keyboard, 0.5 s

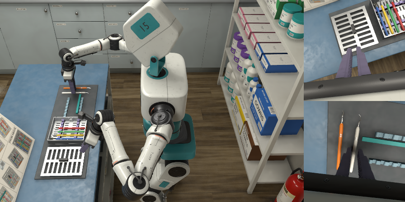R -449 1264 1382, 0 100 0, 4 0 -100, 18. L -294 1150 867, -46 88 7, 15 0 99, 13. Base. Camera 1299, 1 70 72, 100 -2 0

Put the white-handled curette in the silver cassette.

R> f12 x18
